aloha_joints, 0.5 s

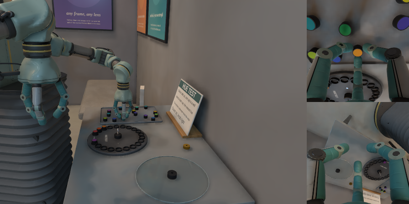R joints 96 67 -73 127 -125 134 85, 361 -321 254, 0 0 -100, -30 95 0, 39, tips 0 -28 147, 24 14 147, -24 14 147. L joints 67 49 -81 112 -141 106 74, 441 242 24, 0 0 -100, 70 72 0, 23, tips 0 19 147, 17 -10 147, -17 -10 147. Torso joints 257. Base. Camera 676 -838 491, -7 94 -33, 99 9 5
[1.161, 0.862, -1.409, 1.956, -2.458, 1.842, 1.295, 0.16, 0.000, 0.019, 0.147, 0.017, -0.010, 0.147, -0.017, -0.010, 0.147, 1.673, 1.169, -1.281, 2.209, -2.174, 2.347, 1.479, 0.28, 0.000, -0.028, 0.147, 0.024, 0.014, 0.147, -0.024, 0.014, 0.147, 0.257, 0.000, 0.000, 0.000]

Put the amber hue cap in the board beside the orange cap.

[1.189, 0.863, -1.405, 1.976, -2.447, 1.871, 1.296, 0.01, 0.000, 0.006, 0.141, 0.000, -0.001, 0.139, -0.001, 0.000, 0.138, 1.673, 1.169, -1.281, 2.209, -2.174, 2.347, 1.479, 0.28, 0.000, -0.028, 0.147, 0.024, 0.014, 0.147, -0.024, 0.014, 0.147, 0.257, 0.000, 0.000, 0.000]
